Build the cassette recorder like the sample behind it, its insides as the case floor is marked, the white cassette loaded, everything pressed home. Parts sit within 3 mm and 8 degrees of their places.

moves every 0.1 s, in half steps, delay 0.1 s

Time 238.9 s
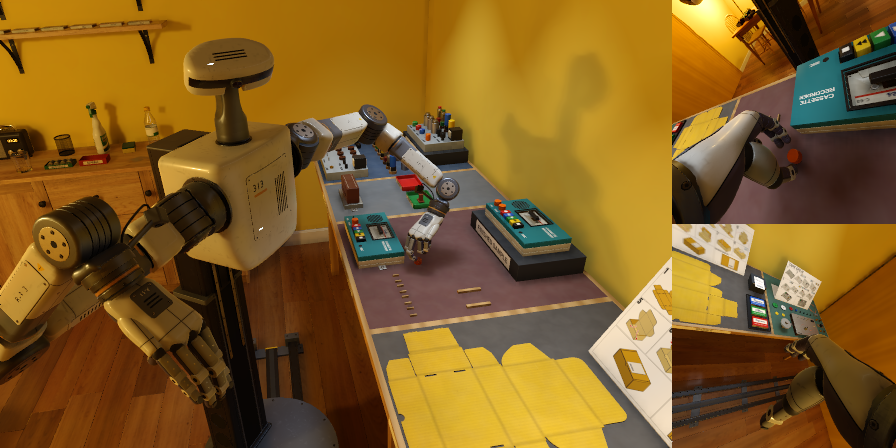C529 R444617368500600500589500455096t515488623i521606624m504606625r487607622l472604602e365625393 L555713583500600500579500562033t515477625i523429625m506429625r490460566l478461559e519620627

hold
L500502500
L500506500
L500512500
L500516500
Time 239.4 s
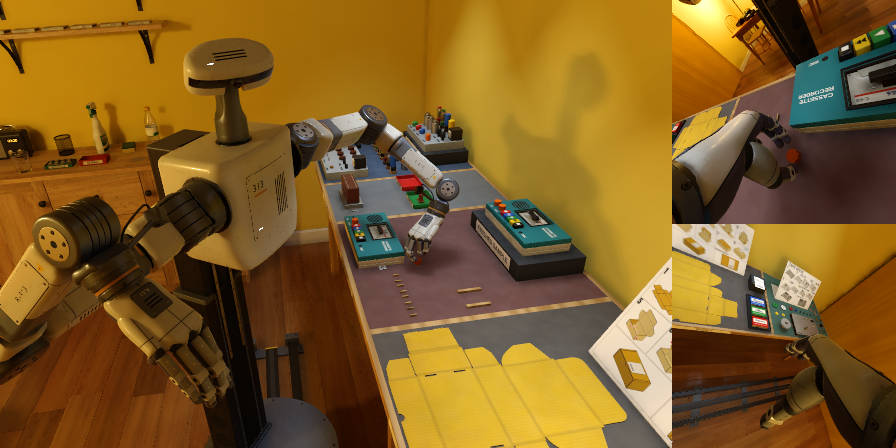C529 R444617368500600500589500455096t515488623i521606624m504606625r487607622l472604602e365625393 L555714583500600500579500562033t515477625i523429625m506429625r490460566l478461559e519620627

L500518500
L500518500
L500516500
L501510498t500495500i500504500m500505500
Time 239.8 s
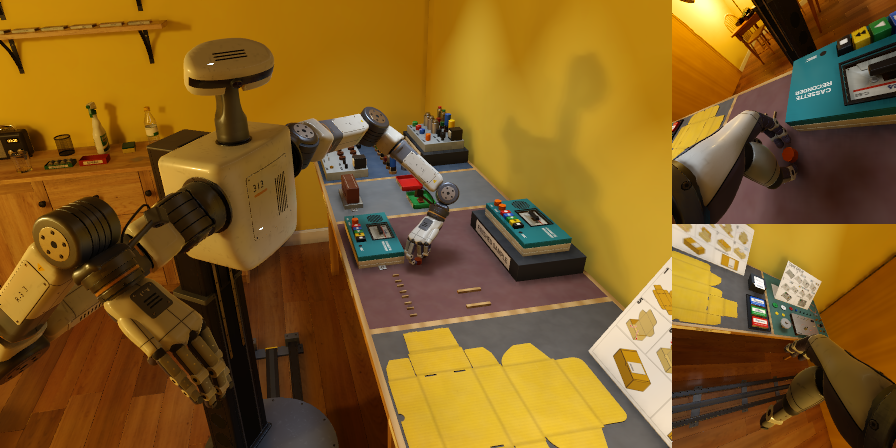C529 R444617368500600500589500455096t515488623i521606624m504606625r487607622l472604602e365625393 L555717583500600500579500562033t515477625i523429625m506429625r490460566l478461559e520621625

hold
Lt500495500i500504500m500505500
Lt500495500i500504500m500505500
Lt500495500i500504500m500505500
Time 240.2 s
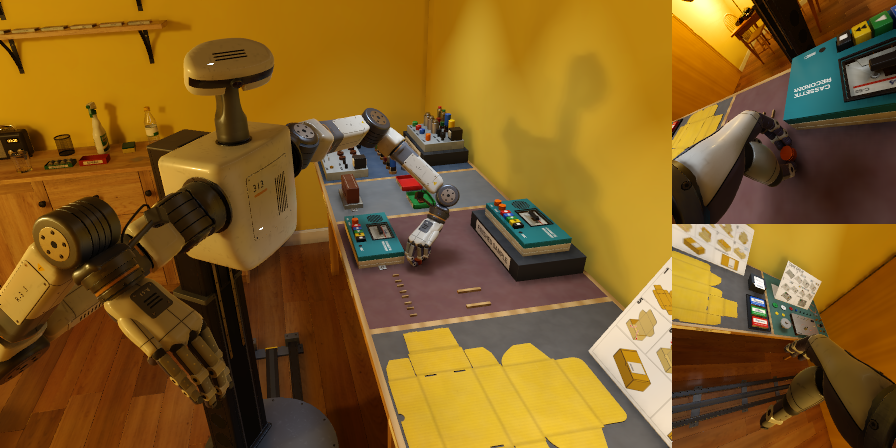C529 R444617368500600500589500455096t515488623i521606624m504606625r487607622l472604602e365625393 L555719583500600500579500562025t515473625i523433625m506434625r490460566l478461559e521622625

Lt500495500i500504500m500505500
Lt501500500i500504500m500501500
Lt501495498i500501499m500503498
Lt501486496i499504498m499506497r500500497l501500498
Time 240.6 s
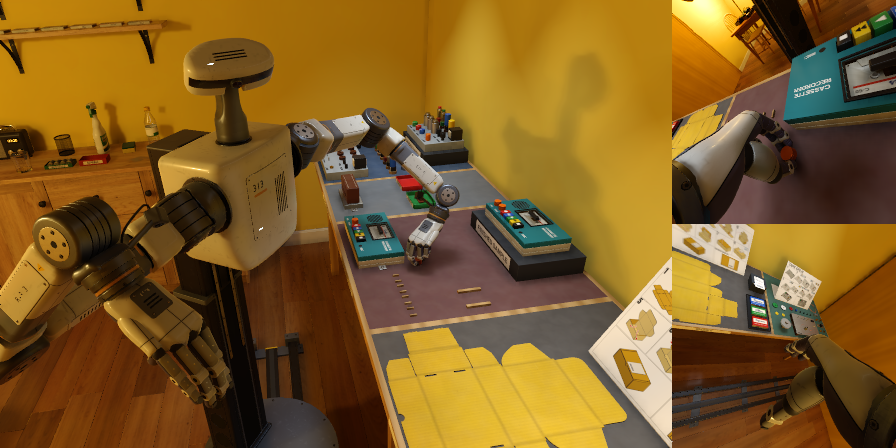C529 R444617368500600500589500455096t515488623i521606624m504606625r487607622l472604602e365625393 L555719583500600500579500562018t515471625i524437626m507438626r490460566l478461559e521622625

Lt502479493i499507497m499508496
Li499509497m499509496r500500497l501500497
L500494500i499510497r500500497
L500484500t501483494r500500497l500500498
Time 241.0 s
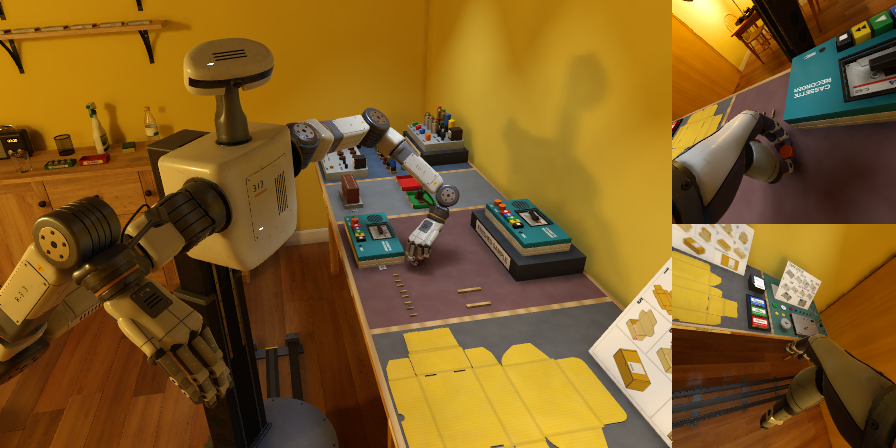C529 R444617368500600500589500455096t515488623i521606624m504606625r487607622l472604602e365625393 L555719583500600500579500562014t515467624i524437625m506439625r490460563l479460556e521622625

L500468500m500508497r500500497l500500498
L499454502r500500497l500500498
L497442505
L491436511r500499498l500499498
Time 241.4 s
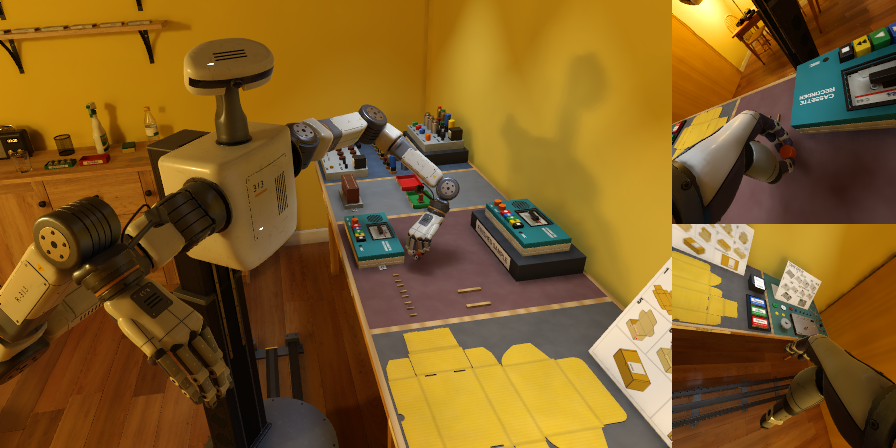C529 R444617368500600500589500455096t515488623i521606624m504606625r487607622l472604602e365625393 L555712583500600500579500562014t515467624i524437625m506439625r490460559l479460554e519619627

L478442526
L464456543
L445472564i498510497r500499498l500499499
Re500498500 L432486580e426470539
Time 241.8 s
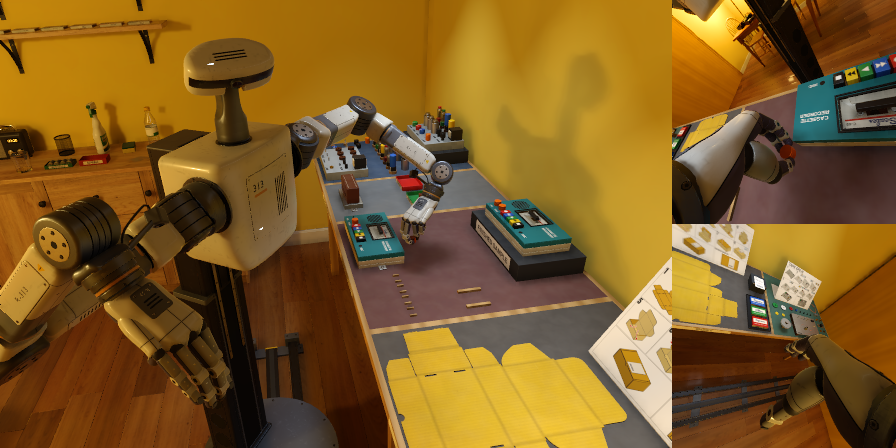C529 R444617368500600500589500455096t515488623i521606624m504606625r487607622l472604602e365625393 L550701589500600500579500562014t515467624i524437625m506439625r490459558l479459552e511614632

L425494591
L421496594500500500500r499498499l500499499
L417498599
L418498597
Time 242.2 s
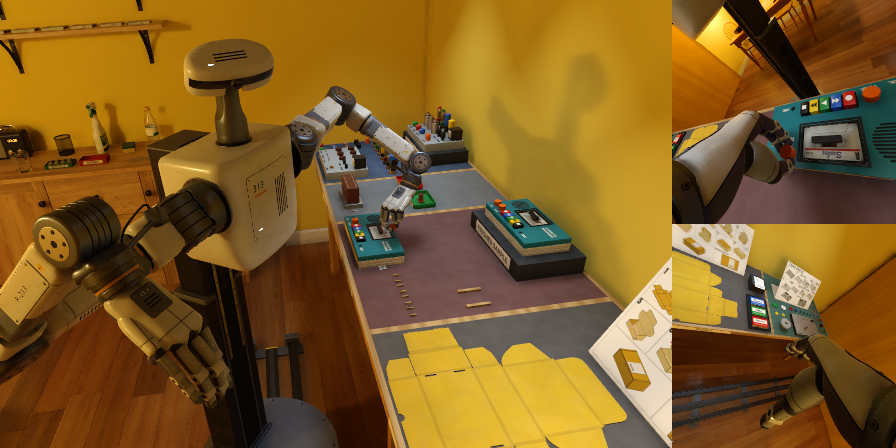C529 R444617368500600500589500455096t515488623i521606624m504606625r487607622l472604602e364625393 L534699608501600500579500562014t515467624i524437625m506439625r490458556l478458551e495607640

L420498595e429468513
L420498595e431474509
L423500593e438480507
L427500588
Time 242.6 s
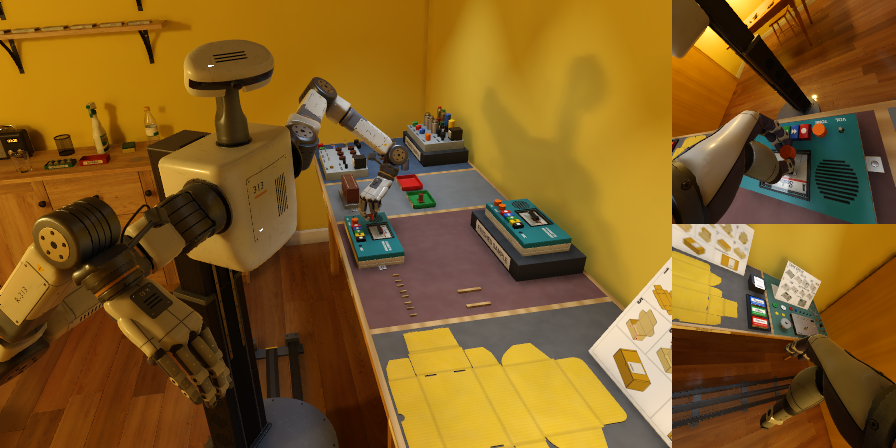C529 R444617368500600500589500455096t515488623i521606624m504606625r487607622l472604602e365625393 L518699627501600500579500562014t515467624i524437625m506439625r490457556l478458551e480600643

L440502573
L453506555
L472510534
L485512519
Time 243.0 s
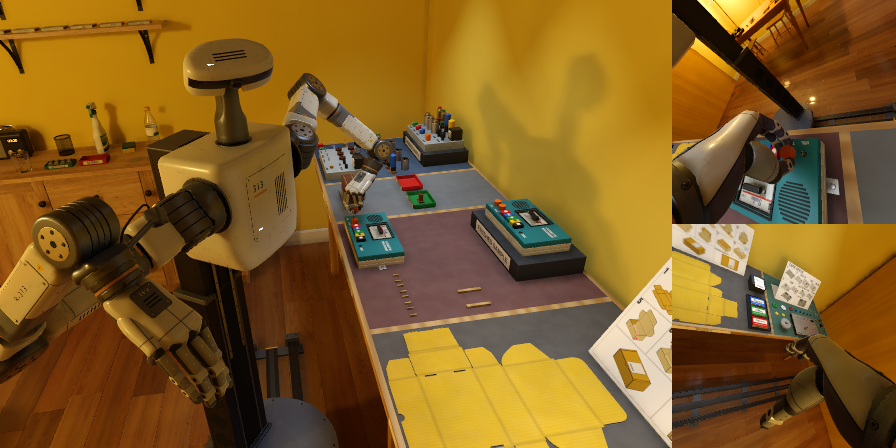C529 R444617368500600500589500455096t515488623i521606624m504606625r487607622l472604602e364625394 L507700640501600500579500562014t515467624i524437625m506439625r490457556l478458551e472596643

L496512507
L499512502
L500508500
L500504500
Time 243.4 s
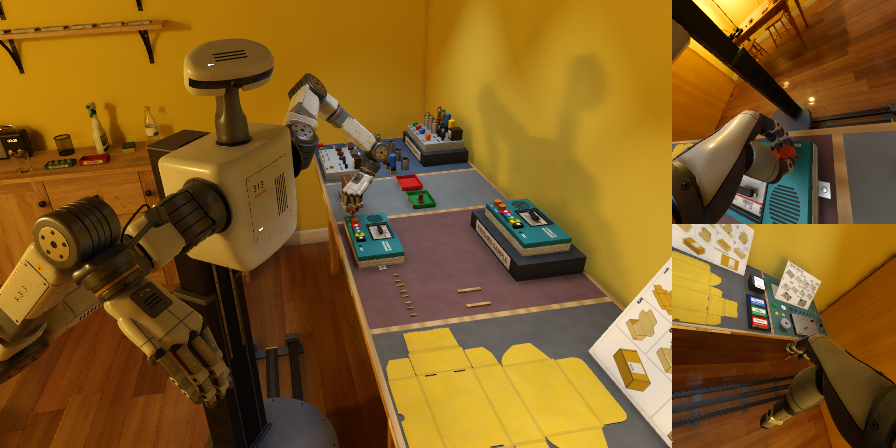C529 R444617368500600500589500455096t515488623i521606624m504606625r487607622l472604602e364625394 L505702643500600500579500562014t515467624i524437625m506439625r490457556l478458551e472597643

L500502500
hold
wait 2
L501500498502500501500
L501502498502500504500
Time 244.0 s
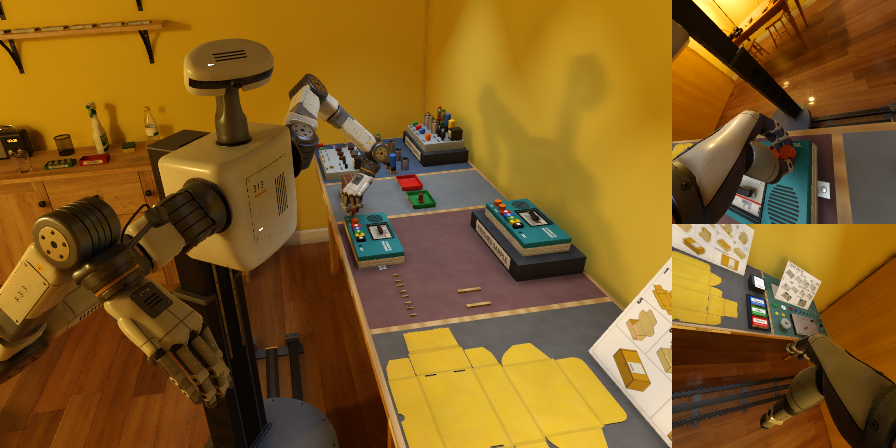C529 R444617368500600500589500455096t515488623i521606624m504606625r487607622l472604602e364625394 L505703643500600500579500562014t515467624i524437625m506439625r490457556l478458551e473597643

L504504498504500508500
L504504498505500511500
L506506499506500509500
L503506499504500505500
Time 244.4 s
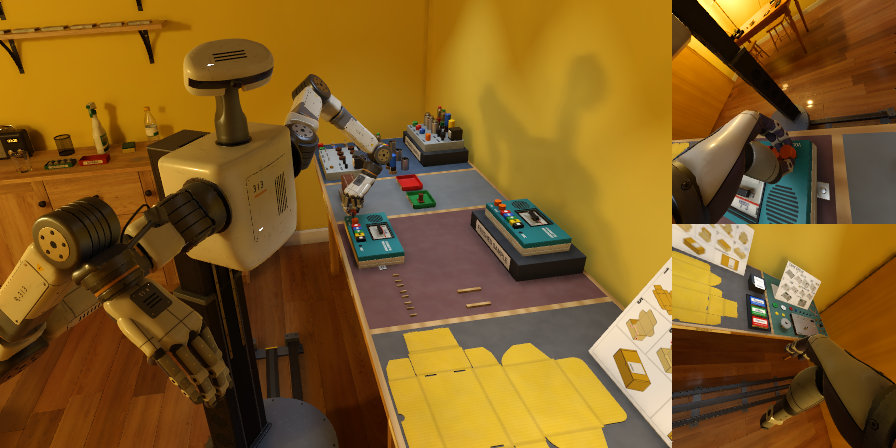C529 R444617368500600500589500455096t515488623i521606624m504606625r487607622l472604602e364625394 L506703642496600503579502562014t515467624i524437625m506439625r490457556l478458551e476598643

L500508500
L499508502
L500508500
L501508498i498511496
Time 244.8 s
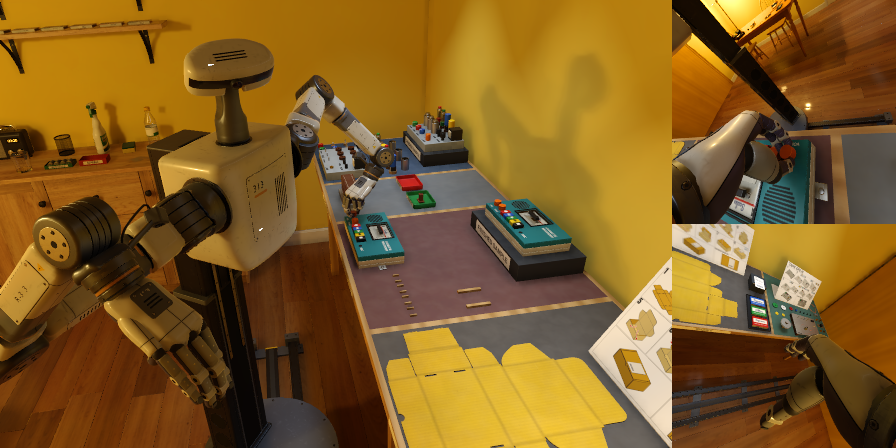C529 R444617368500600500589500455096t515488623i521606624m504606625r487607622l472604602e364625393 L506705642493600504579502562014t515467624i524437625m506439625r490457556l478458551e478598643

L500508500
L500508500e502510501
L500506500
L500506500
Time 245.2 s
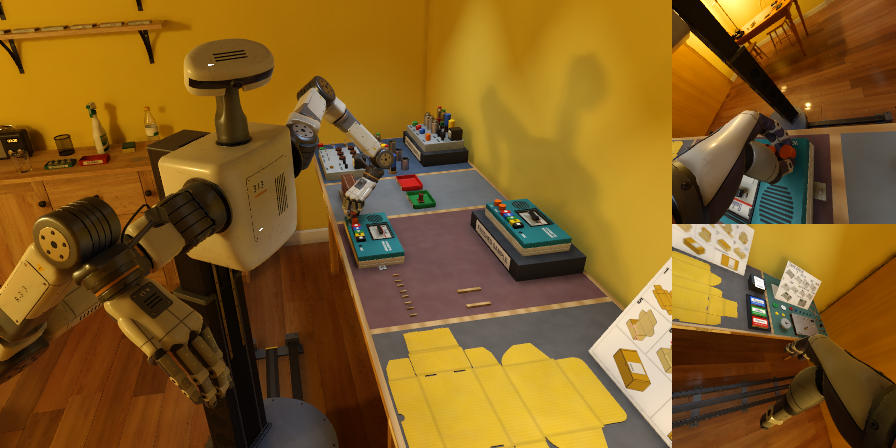C529 R444617368500600500589500455096t515488623i521606624m504606625r487607622l472604602e364625393 L506706642493600504579502562013t515467624i524437625m506439625r490457556l478458551e479599643

L500506500
hold
hold
L502502501
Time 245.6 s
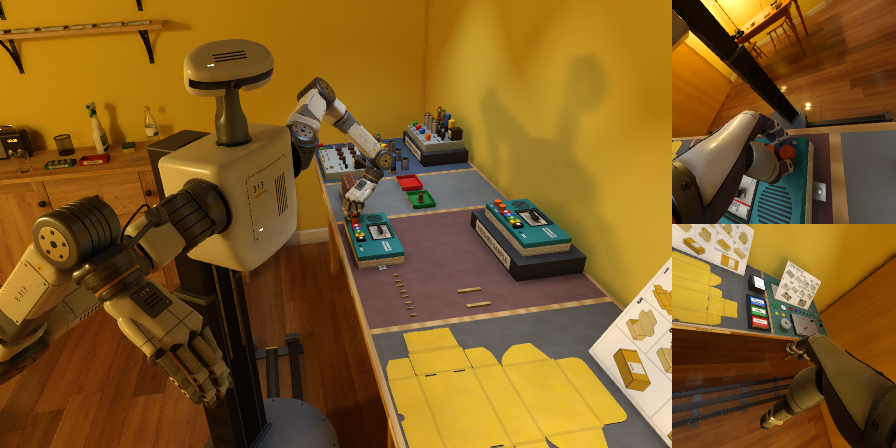C529 R444617368500600500589500455096t515488623i521606624m504606625r487607622l472604602e364625393 L506707642493600504579502562013t514467624i524437625m506440625r490457556l478458551e479600643

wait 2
Lt501487496i498508498m500506498
Lt500496499i499503499m500502499
Lt500501500i500499500m500499500
Lt500503500i501497500m500497500
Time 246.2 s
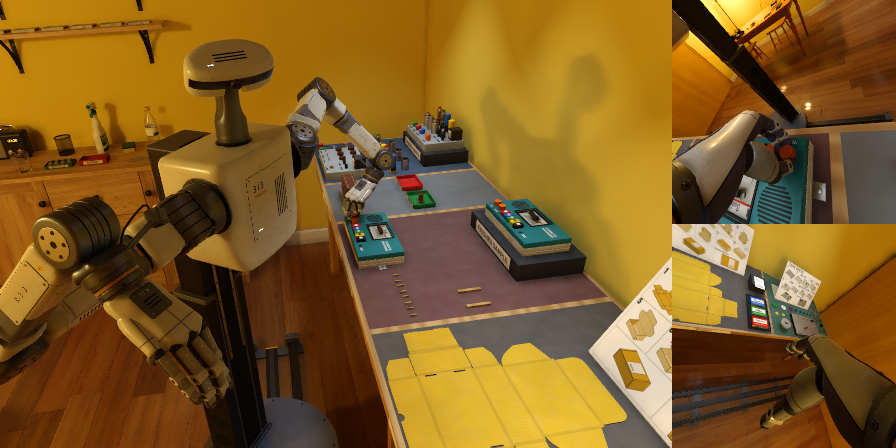C529 R444617368500600500589500455096t515488623i521606624m504606625r487607622l472604602e364625393 L506707642493600504579503562015t514468624i523436625m506439625r490457556l478458551e479600643

Lt500503500m500497500
L500500500
hold
Lt500502500i500502500m500498500r500501501l500501501
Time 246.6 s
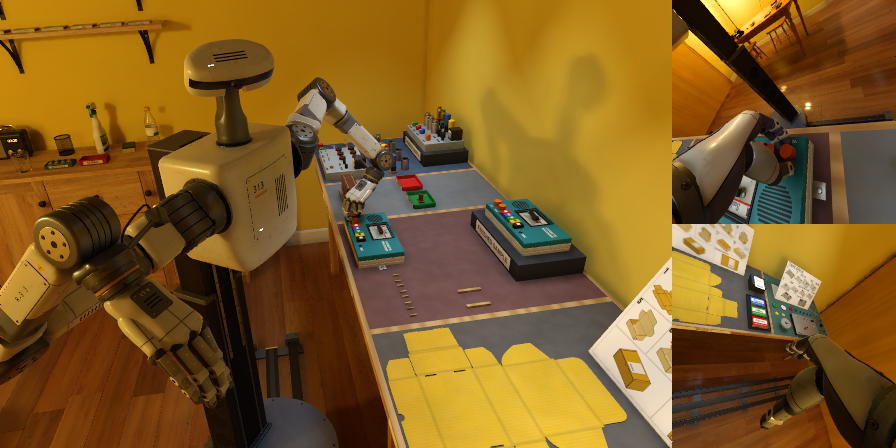C529 R444617368500600500589500455096t515488623i521606624m504606625r487607622l472604602e364625393 L506707642494600504579502562021t514470624i524434625m506436625r490457556l478458551e479600643

Li500501500r500502504l501502503
L500496500m500498500l501502506
L500488500t501501500i500499500
L498478499499500502500r500500502l500501503
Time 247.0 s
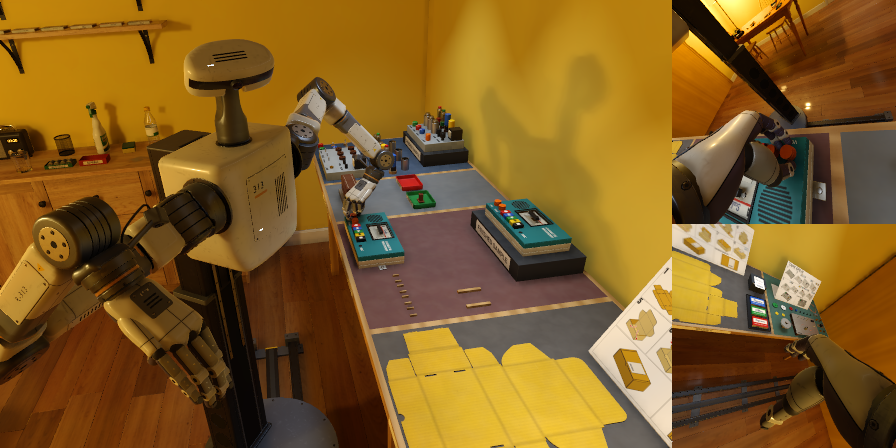C529 R444617368500600500589500455096t515488623i521606624m504606625r487607622l472604602e364625393 L506707642494600504579502562022t514472624i524435625m506434625r490459559l478460554e479600643

L495472497496500502500t500505500i500495500m500496500r500500502
L491474492488500507500l500500502
L484480487481498511500r500500502
L482492483477498513500r500500502
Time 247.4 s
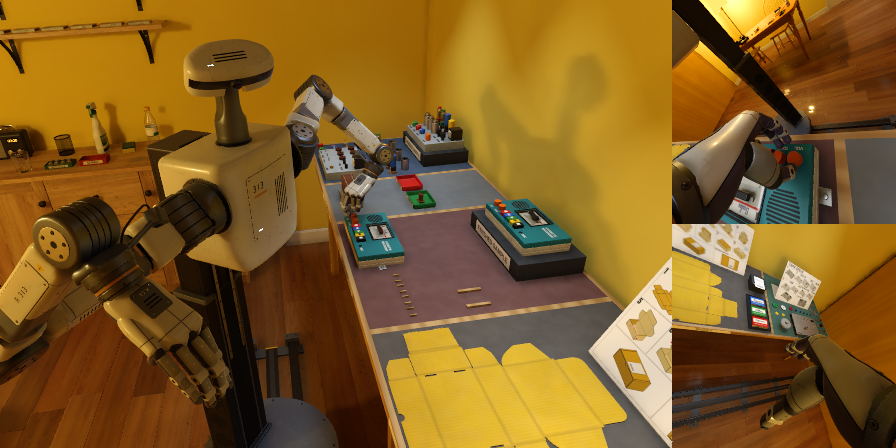C529 R444617368500600500589500455096t515488623i521606624m504606625r487607622l472604602e365625393 L505702641492600501579506562030t515476624i524430625m506431625r490459561l478461557e477598643

L483502486481500511500r500500502l501500501
L489512491488500507500r500500502
L496518495495500504500r500500502
L498522499l500501501
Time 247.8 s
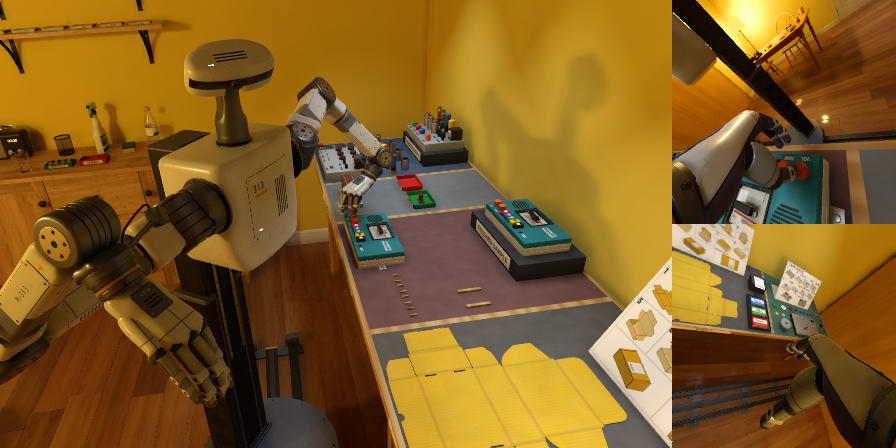C529 R444617368500600500589500455096t515488623i521606624m504606625r487607622l472604602e364625393 L501702638484598488577519560032t514477624i524429625m506430625r490459564l479460559e479600643

L497528501t500503501r500501501e512518501
L499528502t500507502e512518501
L502526501t500510503
L499526502t499513504
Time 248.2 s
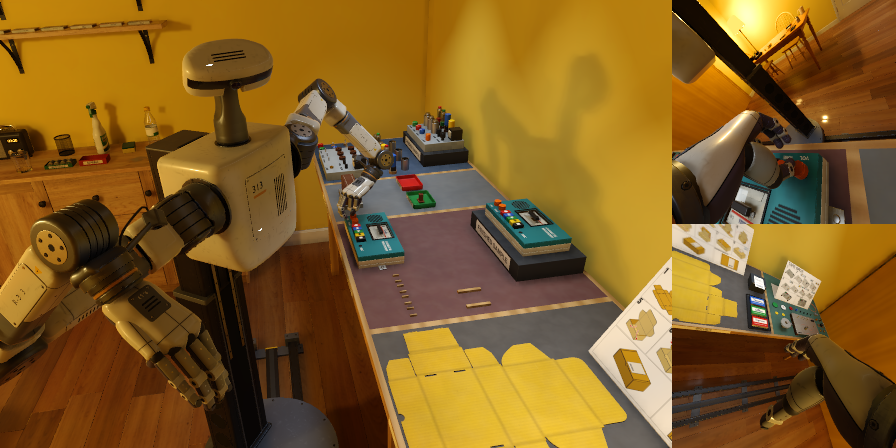C529 R443617367500600500589500455096t515488623i521606624m504606625r487607622l472604602e364625394 L501703638484598489577519561024t516468621i524429625m506430625r490460566l478461560e480601643

Lt499515504
Lt499518505
Lt499519505
Lt499521505
L499522502t499523504
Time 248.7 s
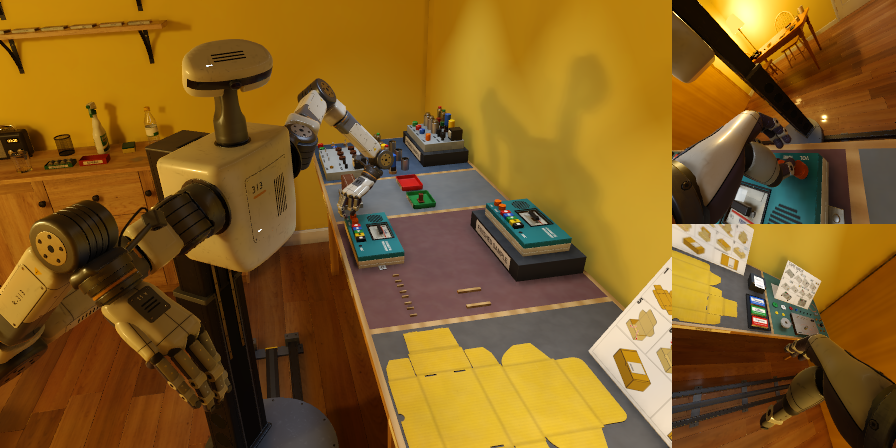C529 R443618367500600500589500455096t515488623i521606624m504606625r487607622l472604602e364625394 L501703638485598489577519561024t516468622i524429625m506430625r490460566l478461560e480601643

L499516502t499525503
L501502503t499526503
L502482504t499526502
L502456504t499525501
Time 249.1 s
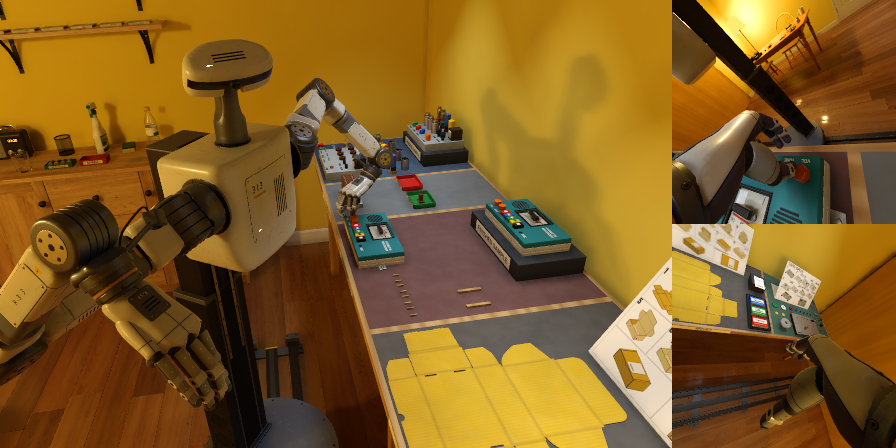C529 R443617368500600500589500455096t515488623i521606624m504606625r487607622l472604602e364625393 L501702638484598489577519560032t515477626i524429625m506430625r490460566l478461560e479601643

L496434499t500508499
L483418496t501507498i500481500m500481500e442462497
L470412494t501502499e434460494
L463416494t500501499e435458490
